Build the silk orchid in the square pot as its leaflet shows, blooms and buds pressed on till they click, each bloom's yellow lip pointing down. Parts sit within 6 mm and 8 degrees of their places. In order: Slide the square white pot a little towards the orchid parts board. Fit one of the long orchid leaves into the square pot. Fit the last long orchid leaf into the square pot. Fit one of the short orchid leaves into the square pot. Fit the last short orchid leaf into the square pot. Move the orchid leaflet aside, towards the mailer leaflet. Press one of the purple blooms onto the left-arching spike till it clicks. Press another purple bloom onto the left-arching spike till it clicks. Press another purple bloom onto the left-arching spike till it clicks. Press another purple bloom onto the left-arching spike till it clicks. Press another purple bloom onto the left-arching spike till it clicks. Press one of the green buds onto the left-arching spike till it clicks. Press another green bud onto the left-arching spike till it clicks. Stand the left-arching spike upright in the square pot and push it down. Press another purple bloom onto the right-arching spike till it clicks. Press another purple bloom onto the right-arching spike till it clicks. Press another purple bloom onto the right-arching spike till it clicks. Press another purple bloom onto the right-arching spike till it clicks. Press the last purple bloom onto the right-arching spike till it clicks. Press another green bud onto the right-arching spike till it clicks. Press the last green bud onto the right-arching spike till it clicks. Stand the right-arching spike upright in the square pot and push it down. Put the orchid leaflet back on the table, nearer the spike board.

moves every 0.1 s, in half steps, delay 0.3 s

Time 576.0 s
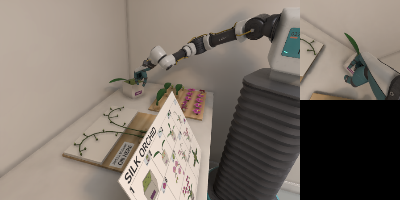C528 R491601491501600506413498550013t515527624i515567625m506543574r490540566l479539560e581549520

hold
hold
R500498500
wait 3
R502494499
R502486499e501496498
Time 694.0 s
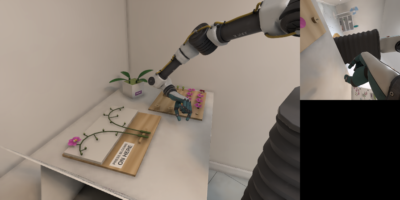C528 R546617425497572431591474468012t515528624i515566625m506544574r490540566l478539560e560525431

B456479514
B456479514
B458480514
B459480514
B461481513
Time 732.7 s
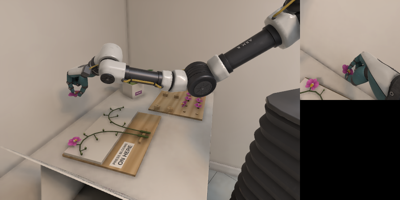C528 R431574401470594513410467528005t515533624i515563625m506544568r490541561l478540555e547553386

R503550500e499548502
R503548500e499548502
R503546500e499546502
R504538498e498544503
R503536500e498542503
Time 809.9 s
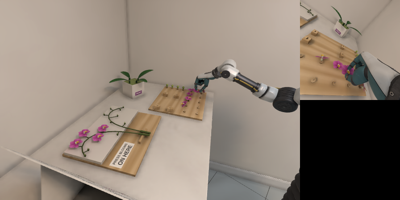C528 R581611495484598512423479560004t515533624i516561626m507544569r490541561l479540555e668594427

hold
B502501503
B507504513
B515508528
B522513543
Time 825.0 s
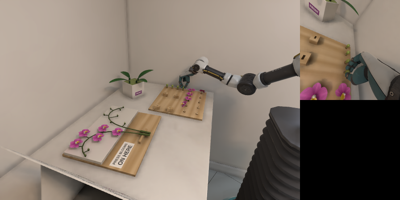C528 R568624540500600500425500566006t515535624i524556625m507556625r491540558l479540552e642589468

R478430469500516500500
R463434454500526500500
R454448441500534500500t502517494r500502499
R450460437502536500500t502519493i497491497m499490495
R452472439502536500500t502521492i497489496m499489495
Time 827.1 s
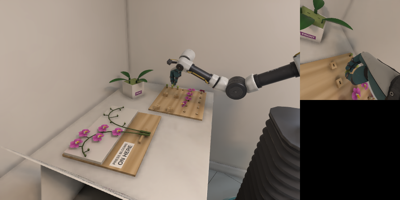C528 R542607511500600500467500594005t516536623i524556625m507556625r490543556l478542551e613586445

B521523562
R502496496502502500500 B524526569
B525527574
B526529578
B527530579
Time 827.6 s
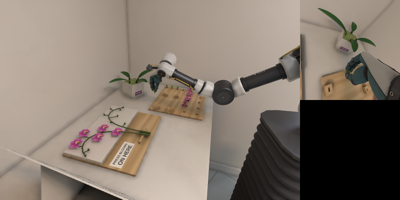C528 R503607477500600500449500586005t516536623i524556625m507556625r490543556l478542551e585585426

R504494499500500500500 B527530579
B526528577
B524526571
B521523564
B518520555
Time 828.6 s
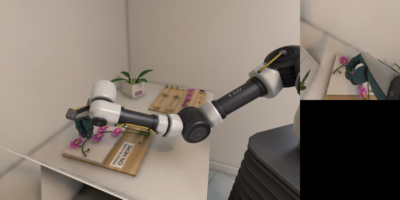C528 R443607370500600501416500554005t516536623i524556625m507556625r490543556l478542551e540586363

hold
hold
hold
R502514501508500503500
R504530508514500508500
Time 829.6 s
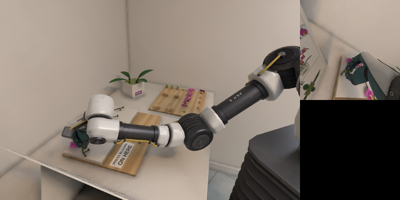C528 R443615369496599509416492553005t516536623i524556625m507556625r490543556l478542551e542590361

hold
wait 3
R501498498
R501502498
R501506498
R503510500
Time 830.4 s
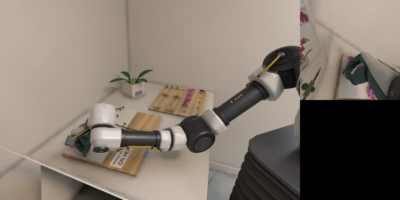C528 R443618369495599510416490553005t516536623i524556625m507556625r490543556l478542551e544591361

R504516498
R506518499t503521492m499487493
hold
hold
hold
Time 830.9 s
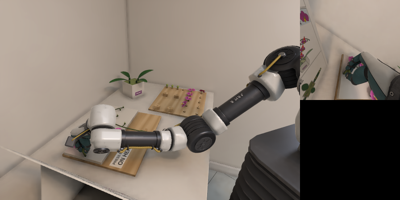C528 R442619369494599510416489553005t515536623i524556625m507556625r490543556l478542551e544591361

R503502500
R503486500
R503466500
R504450498
R506456499
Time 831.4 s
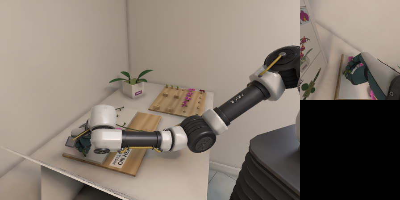C528 R442619369495599510416490553006t516535624i524556625m507556625r490543556l478542551e544591361

hold
hold
hold
R501512498497500500500
R501524498496500502500
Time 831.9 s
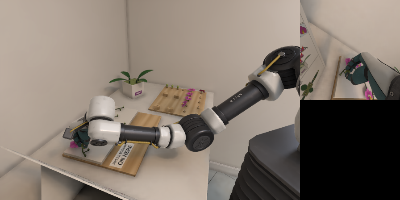C528 R443612369495599510416490553006t516535624i524556625m507556625r490543556l478542551e542590361

R504530498496500502500
R503520500
R503512500
hold
hold
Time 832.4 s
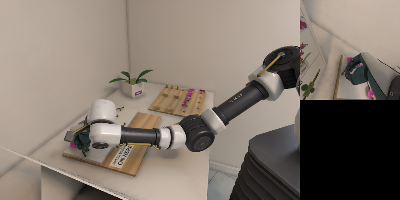C528 R443617369494600508416491553006t516535624i524556625m507556625r490543556l478542551e544592361

hold
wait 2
R502502497
R502506497
R503512500
R503514500
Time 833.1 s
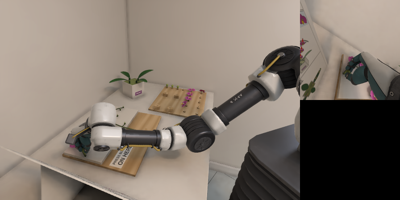C528 R442618369494600508416491553006t516535624i524556625m507556625r490543556l478542551e544592361

R503514500
hold
hold
Rt503522491i498489496m498487493
hold
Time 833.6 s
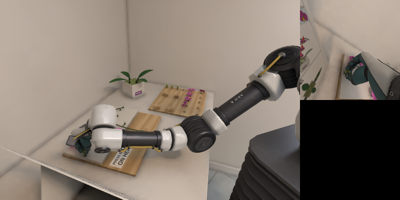C528 R442620369493599508416490553006t516535624i524556625m507556625r490543556l478542551e544592361

R503510500
R503516500
R504518501
R504516501
R506508499
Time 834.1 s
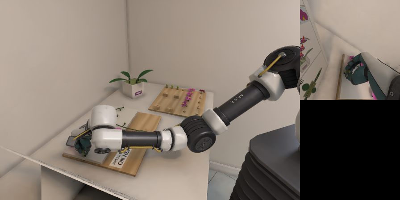C528 R442620369494599508416490553005t516536624i525556625m507556625r490543556l478542551e544592361

R504500498
R504498498
hold
hold
Rt501511497i498495498m499493497
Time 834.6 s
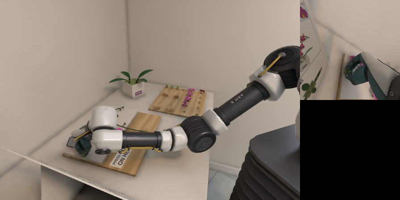C528 R442621369494600508416491553005t516536623i525556625m507556625r490543556l478542551e544592361

R503498500t500499500i500499500m500499500
R503498500t500498500i500502500m500502500
Rt500496500i500504500m500504500
Rt500490500i501512500m500512500r500499502l500499501
Rt499489501i501513500m500513500r500497503l500498505
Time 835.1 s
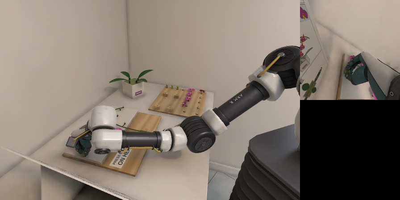C528 R442621369494600508416491553007t516534624i525557625m507557625r490543556l478542551e544592361

Rt499494501i499509500r500498506l500499504
Rt499499500i498503500m500502500r500499504l501498504
Ri498499500l501499504
Rr500500502l501499504
Rr500500502
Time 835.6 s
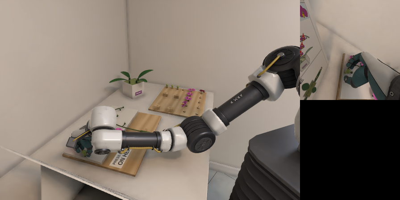C528 R442621369494600508416491553032t515524625i525570625m507571625r490540560l478540555e544592361

Rr500500502
Rr500500502l500500501
Rr500500502
Rr500500502
R503494500
R504488498t500504499i500498499m500498499r499500500l500500499
R504480498t500499500i501500500m499500500l500501500
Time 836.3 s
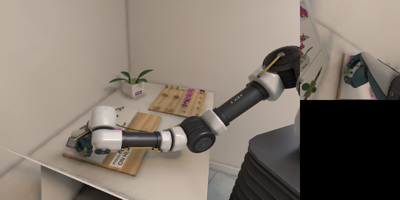C528 R442621369494600508416491553029t515525624i524569625m507569625r490540565l479539560e544592361

R505470496499500502500t500503500i500498500m500498500
R505464496t501507499i499496500m500496499r500500497l501501498
R506462499t501512498i499494499m500494499
R503464500t500497501i500502501m500502501r501500501l500499501
R503474500m500504501l500500502
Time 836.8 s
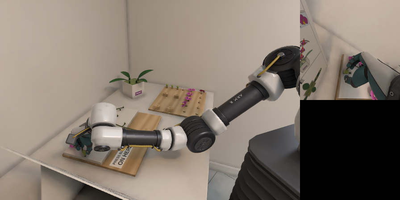C528 R443616368493600507416491553020t516530623i523565625m506566624r490540564l479540558e544592361

Ri501504501r500500502l500500502
hold
hold
B498499497
B493495487
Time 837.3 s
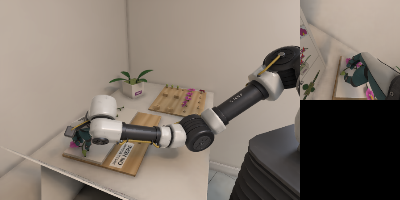C528 R443612369494600507416491553027t515526625i524568626m506569625r490540566l479540560e543591361

B486489473
B478483458
B470479446
B464475435
B461473429
B460472426
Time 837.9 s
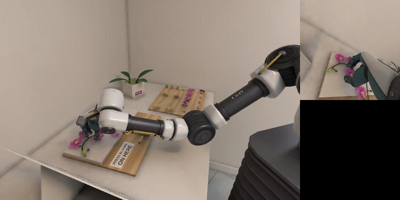C528 R452612392495600508421491561027t515526625i524568626m506569625r490540566l479540560e554591380

R499496493502500501500 B459472424
B460474427
R501496496 B464476434
B469478442
B475482454
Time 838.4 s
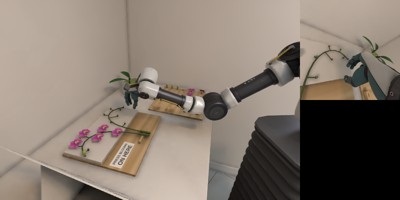C528 R494612462496599509442490581028t515526625i524568626m506569625r490540566l479540560e585591417

B482487467
B490493482
hold
hold
hold
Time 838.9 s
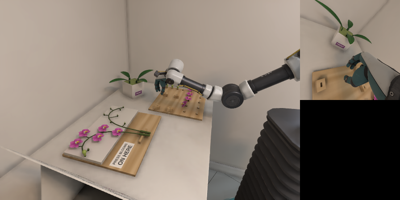C528 R524612492498599510454490588028t515526625i524568626m506569625r490540566l479540560e606591435

hold
hold
hold
hold
hold
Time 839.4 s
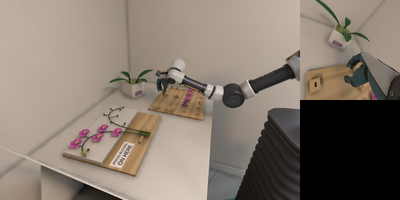C528 R524612492498599510454490588028t515526625i524568626m506569625r490540566l479540560e607591435

R514488518500496500500
R530480541498490500500
R549478570496486498500
R557486585496482498500
R564490594496480498500
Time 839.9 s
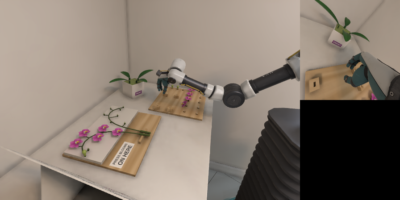C528 R525611494498599510453490588028t515526625i524568626m506569625r490540566l479540560e609591438

R564496594494478499500
R562498593494478499500
R562502593496480498500
R564506594496480498500
R562510591496480500500
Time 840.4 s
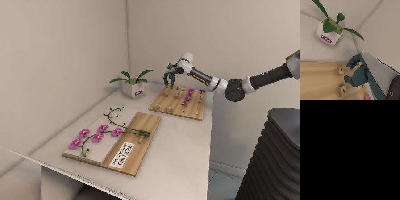C528 R541610518498600505438495578028t515526625i524568626m506569625r490540566l479540560e622590459

R556516581496482500500
R547520568496486500500
R533524546498490500500
R521522526500494500500
R511514509
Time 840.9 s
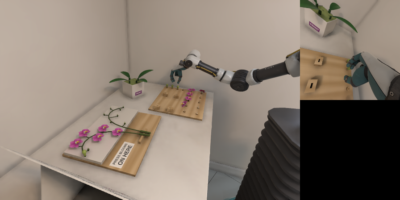C528 R554613538499600501427499568028t515526625i524568626m506569625r490540566l479540560e634583473

hold
R502496498
R502494498500500500500
hold
hold
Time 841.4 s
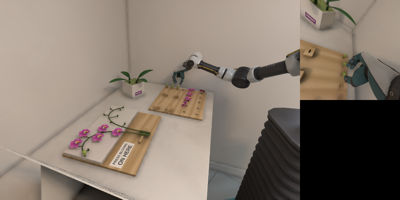C528 R557617543500600501424499565028t515526625i524568626m506569625r490540566l479540560e636582475

R504508496
R504520496
R506528497
R504524496
R502518496
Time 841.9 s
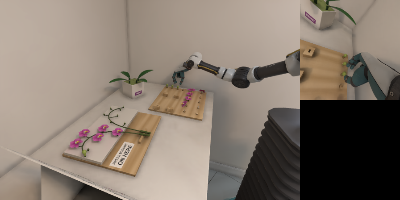C528 R558619543500600500424500565028t515526625i524568626m506569625r490540566l479540560e636582474

R502512496
hold
hold
hold
Rt500506500i500493500m500495500
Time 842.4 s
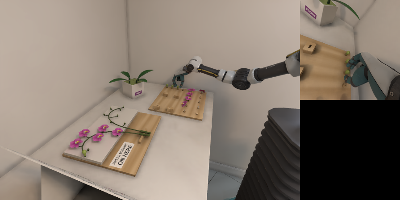C528 R558624543500600500424500565028t515526625i524568626m506569625r490540566l479540560e636584473

hold
Rt500506499i499493499m500495500
Rt500505499i499493499m500495500
Rt500504500i500494500m500495500
Rm500495500
Rt500498500i500501500m500495500
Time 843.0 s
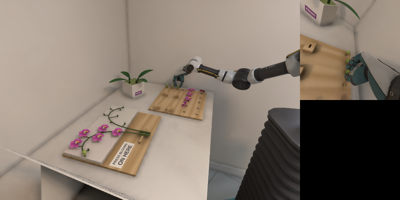C528 R558624543500600500424500565013t515532624i523559625m506562625r490540566l479540560e636584473

Rm500495500
Rt500506499i499495499m500498499
Rt501515496i499490497m500495497r500500498l500500498
Rr500500497l501500497
Rt501515495i498492497m499494497
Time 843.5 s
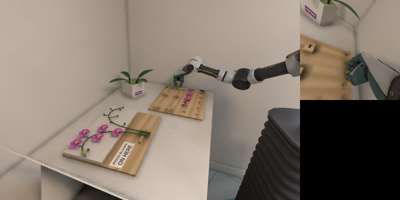C528 R558624543500600500424500565010t515532624i524558626m506557626r490540566l479540560e636584473

Rt502517494i497491497m499493496r500500497l501501498
Rt503518494m499492496r500500497l501500498
Ri498490496l500500498
Rm500493497r500500497l500500498
R502492496l500500498
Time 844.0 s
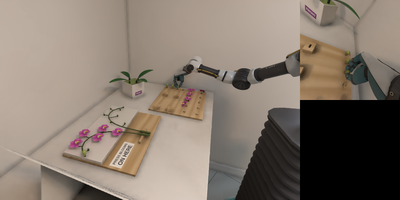C528 R558624543500600500424500565007t514535624i524556626m506557625r490540561l479540556e636584473

R502484496
R497466492500502500500r500501498l500501498
R490444481500504500500
R478430461500508500500
R464434440500514500500t504518493i497490496r500501499l500501499
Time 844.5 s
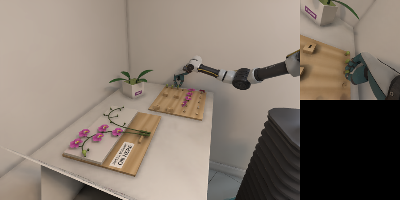C528 R558622543500600500425500566006t514534624i524555625m507557625r490540558l479540553e636583474

R452448422500518500500t504520493i497489496m499492496
R447460416500520500500t504522491i497488495m499491495r500501499
R445466414500520500500t504524490i497486494m499490495r499501499
R445474412500520500500t504525490
R444480409500522500500r500501499
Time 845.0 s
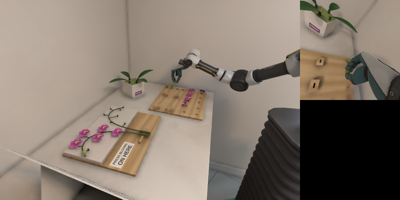C528 R548609529500600500433499574006t515535624i524556626m506557625r490542557l478542551e629586468

R444486409500522500500i496486494
R447492416500520498500
R454496425500516498500
R464500440500514500500
R475506457500510500500
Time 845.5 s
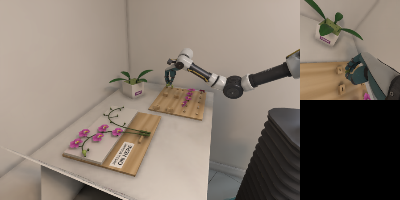C528 R534605507500600500447500585005t515535624i524555626m506556625r490543556l478542551e613588450

R485508474500506500500
hold
hold
hold
R502496496t506525490
